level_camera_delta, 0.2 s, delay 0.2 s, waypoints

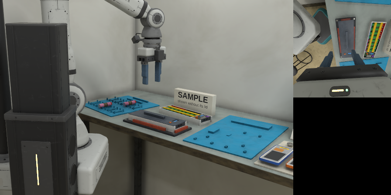R 22 252 1265, 1 100 -1, 65 0 76, 60. Camera 1257, 0 25 97, 100 -1 0

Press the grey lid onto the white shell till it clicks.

done
